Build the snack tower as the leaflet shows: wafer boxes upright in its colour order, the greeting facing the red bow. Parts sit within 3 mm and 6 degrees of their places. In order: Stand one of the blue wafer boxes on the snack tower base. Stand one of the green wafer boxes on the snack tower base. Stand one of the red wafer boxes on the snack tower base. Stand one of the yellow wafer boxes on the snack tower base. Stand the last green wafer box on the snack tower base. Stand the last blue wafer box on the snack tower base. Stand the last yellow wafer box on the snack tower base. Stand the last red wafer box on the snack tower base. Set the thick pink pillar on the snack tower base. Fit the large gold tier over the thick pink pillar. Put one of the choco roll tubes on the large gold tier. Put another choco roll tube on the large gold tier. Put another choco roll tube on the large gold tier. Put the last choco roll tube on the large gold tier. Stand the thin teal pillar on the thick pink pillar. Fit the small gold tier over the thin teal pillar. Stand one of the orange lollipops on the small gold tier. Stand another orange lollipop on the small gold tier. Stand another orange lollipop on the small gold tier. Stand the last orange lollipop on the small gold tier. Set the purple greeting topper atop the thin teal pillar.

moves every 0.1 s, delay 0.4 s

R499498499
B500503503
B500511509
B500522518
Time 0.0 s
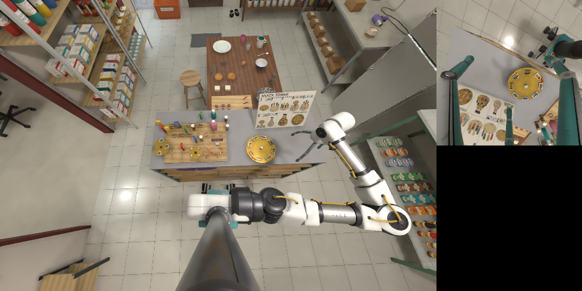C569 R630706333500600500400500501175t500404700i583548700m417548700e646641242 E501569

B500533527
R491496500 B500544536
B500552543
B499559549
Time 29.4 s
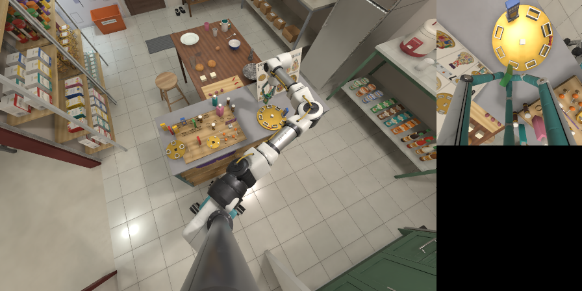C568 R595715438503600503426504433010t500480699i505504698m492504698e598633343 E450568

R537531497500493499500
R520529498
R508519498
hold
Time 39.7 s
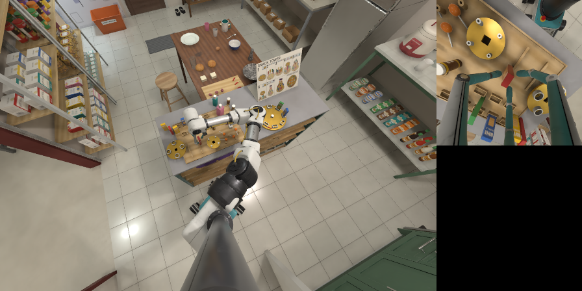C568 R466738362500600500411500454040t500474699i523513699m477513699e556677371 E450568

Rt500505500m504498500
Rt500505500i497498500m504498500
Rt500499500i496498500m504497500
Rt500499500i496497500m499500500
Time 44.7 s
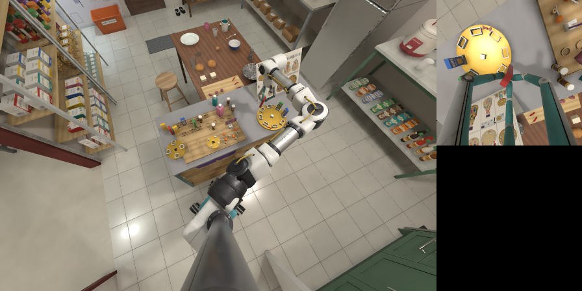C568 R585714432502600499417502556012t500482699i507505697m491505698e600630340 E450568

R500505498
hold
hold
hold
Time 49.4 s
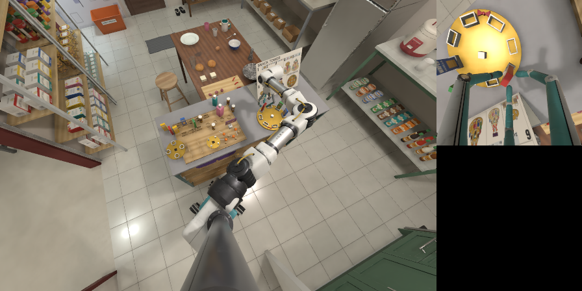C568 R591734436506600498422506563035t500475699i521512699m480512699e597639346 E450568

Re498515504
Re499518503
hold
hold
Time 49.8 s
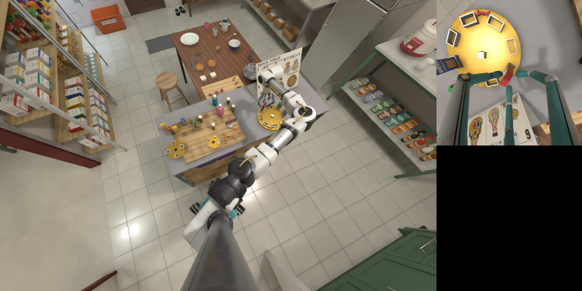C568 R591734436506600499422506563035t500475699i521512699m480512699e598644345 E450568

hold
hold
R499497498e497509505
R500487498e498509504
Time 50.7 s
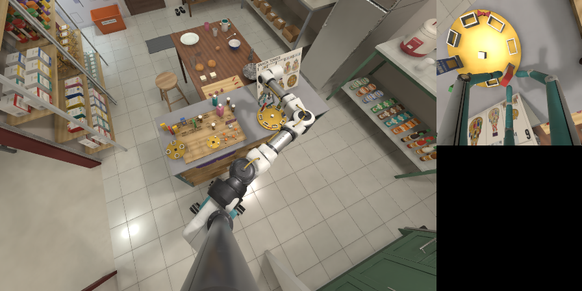C568 R591733435506600498422506563035t500475699i521512699m480512699e600650344 E450568

R500448498
R500460498
R499476498
hold
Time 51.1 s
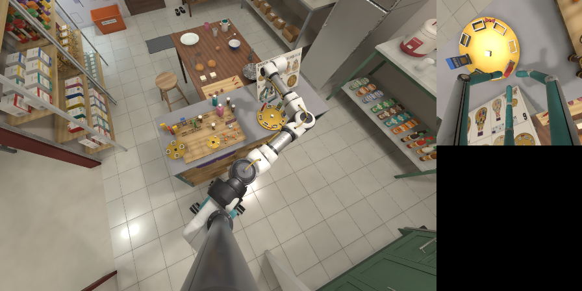C568 R590718436506600499422505563035t500475699i521512699m479512699e600651344 E450568

hold
R500498498
hold
hold
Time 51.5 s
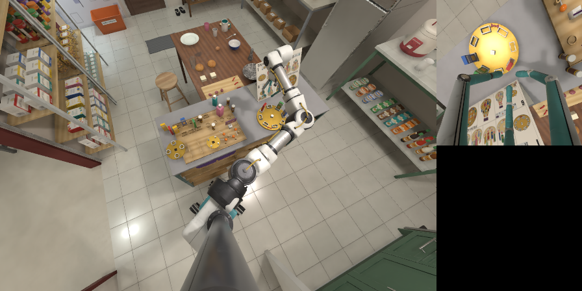C568 R591704436506600499422505563035t500475699i521512699m479512699e598650346 E450568

R498498499
R492498501
R479498506500501500500
R461497511501502500500
R441496515502504500500
R423496517502505501500
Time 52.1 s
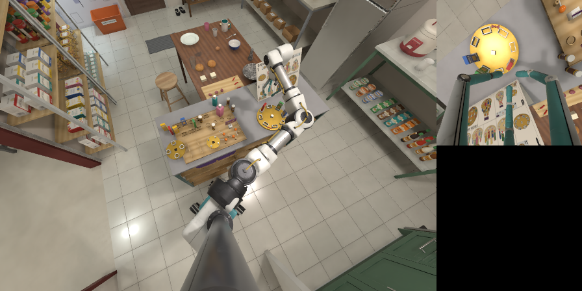C568 R591703436506600499422506563035t500475699i521512699m479512699e598650346 E450568

R405495516503506501500
R389495514503507502500
R375495508503508502500
R363495499502509503500
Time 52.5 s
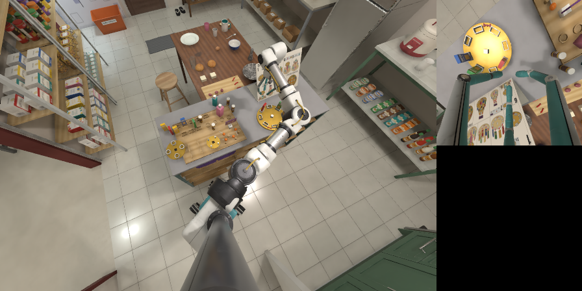C568 R580702439506600499424505564035t500475699i521512699m479512699e594649350 E450568

R356496487502509503500
R352497474502509503500
R352497461501510503500
R355498448500510504500
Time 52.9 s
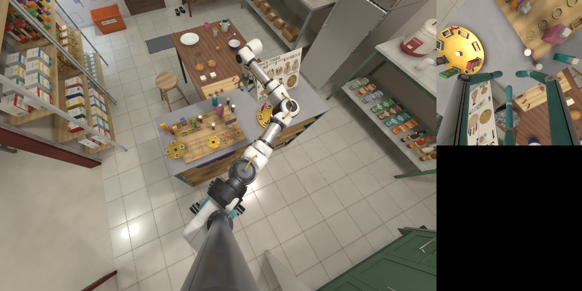C568 R545701444505600502429502570035t500475699i521512699m479512699e581648361 E450568

R362499437500510504500
R372500428499510503500e433485513
R385500421499510502500e435481509
R400500419499510502500e439482504
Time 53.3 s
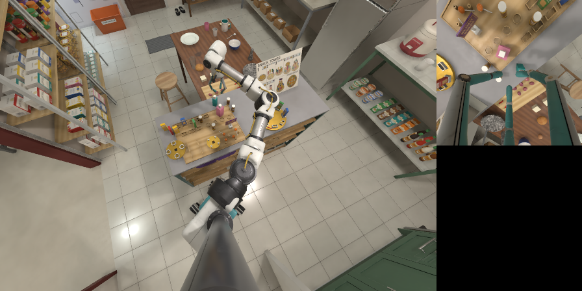C568 R496701438503600503437499578035t500475699i521512699m479512699e559649373 E450568

R415501419498509501500e443493501
R429502423498508501500e448498498
R442502430498507501500e455498497
R455502440499505501500
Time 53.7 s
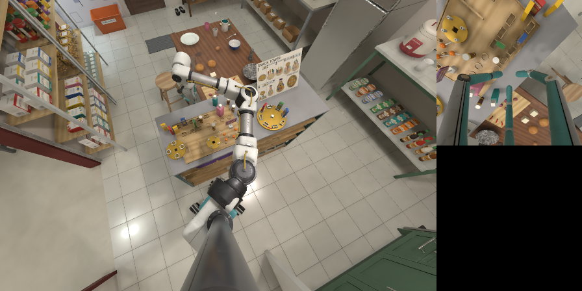C568 R452701416501600503446498584035t500475699i521512699m479512699e535646378 E450568

R467501452499504501500
R479500465
R488500479499502500500
hold
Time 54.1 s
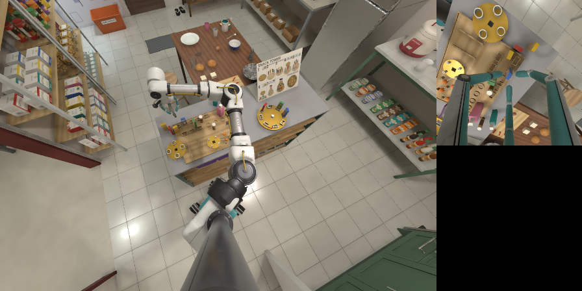C568 R426702390501600501455499589035t500475699i521512699m479512699e516644378 E450568

hold
hold
hold
hold
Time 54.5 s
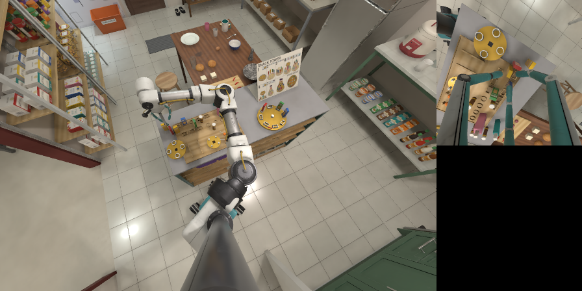C568 R417703377500600500458500591035t500475699i521512699m479512699e508643377 E450568

hold
R501499498
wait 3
R494499504t500498500i502501500m498501500
R487501510
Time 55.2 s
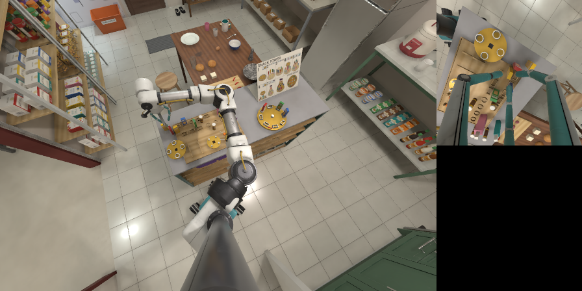C568 R417703377500600500459500591035t500475699i521512699m479512699e508644377 E450568

R476510519
R468521526
R464531529
R464537529e462516488
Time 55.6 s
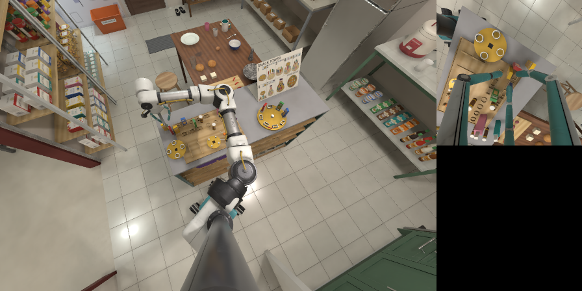C568 R416703377500600500459500591038t500474699i522513699m478512699e507644377 E450568

R470543524e469517488
R477546519e474520489
R486542512e483518493
R493534506e491516496
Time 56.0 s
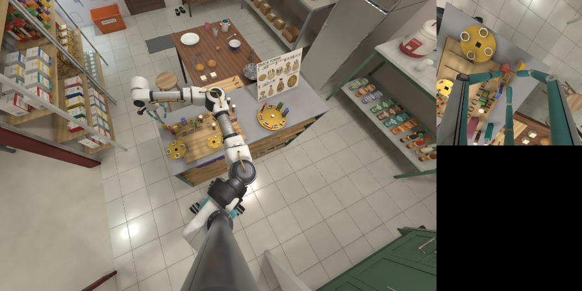C568 R406710386501600499459501591039t500474699i523513699m478513699e498646374 E450568

R498520501e497510499
R500508499e500508499
Re500503500
hold
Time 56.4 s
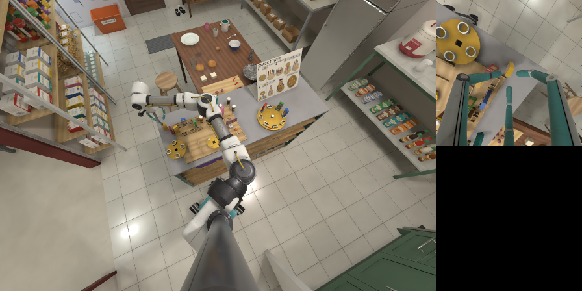C568 R399724393501600499459501591039t500474699i523513699m478513699e488653371 E450568

hold
hold
R500505498500499500500
R500512499500498500500
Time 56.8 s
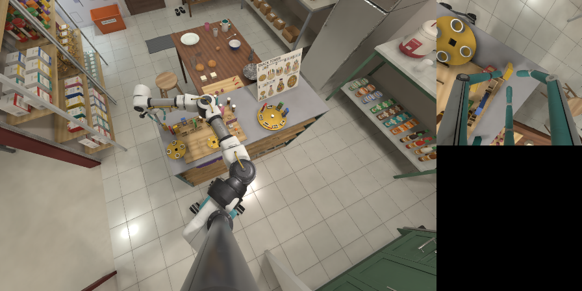C568 R398729393500600500459500591039t500474699i523513699m478513699e487655370 E450568

R500518499
R500519499
R500518498
R501517498
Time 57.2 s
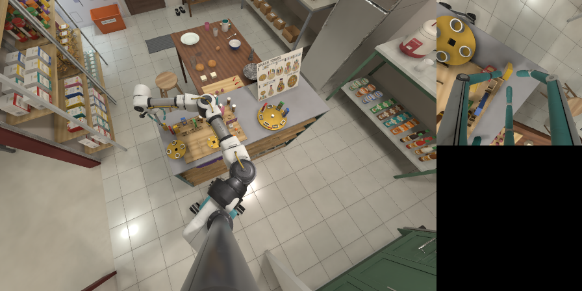C568 R398729393500600500458500591039t500474699i523513699m478513699e488654370 E450568

R501511498
hold
R500500499
Rt500502500i498499500m502499500
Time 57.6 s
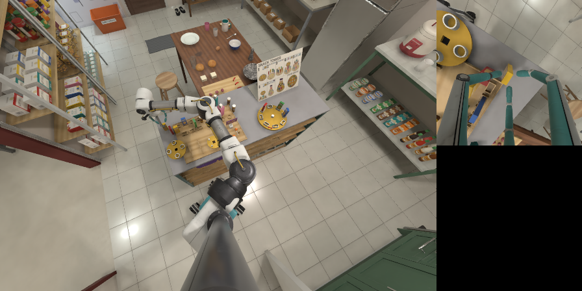C568 R398736393500600500457500590039t500474699i523513699m478513699e487657370 E450568

Rt500505500i496498500m504498500
Ri496498500m504498500
Rt500504500i496498500m504498500
Rt500504500i496498500m504498500
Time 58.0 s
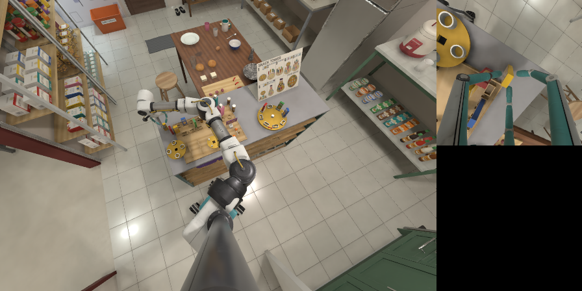C568 R398739393500600500457500590039t500474699i522513699m478513699e487659370 E450568

Rt500504500i496498500m504498500
Rt500504500i496498500m504498500
Rt500505500i496497500m504497500
Rt500499500i496497500m500499500
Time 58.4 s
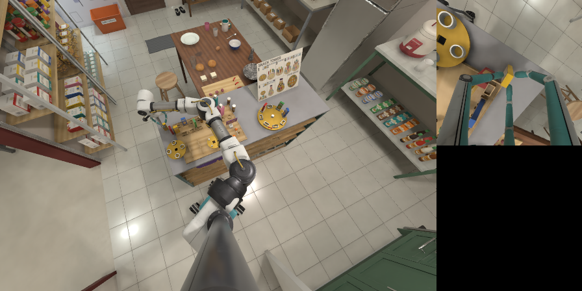C568 R398739393500600500457500590028t500479699i518510699m483510699e487659370 E450568

Ri496497500
Ri495496500m499500500
Rt500504499i498498499m503498499
Rt500509497i495496497m508495497
Rt500513496i490493495m513492495
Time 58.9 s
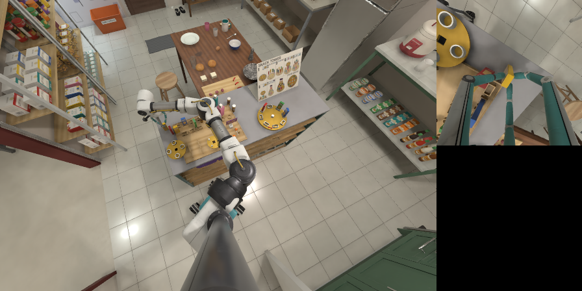C568 R398739393500600500457500590020t500482700i513509700m486509700e487659370 E450568

Rt500512496i489491495
Rt500512497i492491496m507492497
Rt500511497i495490497m503492498
Ri496490497m502492498
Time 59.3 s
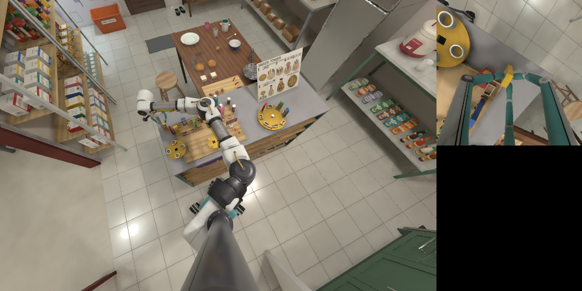C568 R398739393500600500457500590017t500482699i510507699m488508699e487659370 E450568

hold
hold
R501486498i497489497m502492498
R502472499
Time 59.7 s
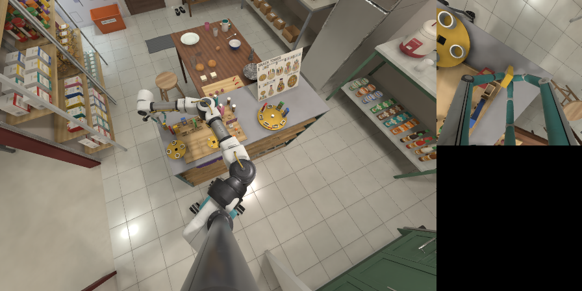C568 R398739393500600500457500590011t500483699i506507698m493506697e487659370 E450568

R506454500
R512443501t500512496i498489497m501492499e512474505
R521439503500501500500e521471508
R531439505t500513496m500492499
